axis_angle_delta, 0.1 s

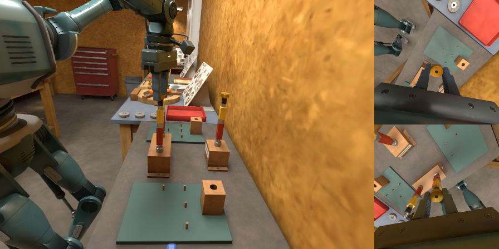R 472 -59 1059, 0 1 -100, -43 -90 -1, 27. L 452 203 1088, 1 -1 -100, 94 34 0, 27. Base. Camera 507 -587 1203, 8 91 -40, 100 -6 7

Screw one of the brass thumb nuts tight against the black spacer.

right position: 0.0 0.0 -0.1; rotation: 0.00 0.02 -1.00 28.0; gripper: 2.2
left position: 0.0 0.0 0.0; gripper: 2.1
base: 0.0 0.0 0.0
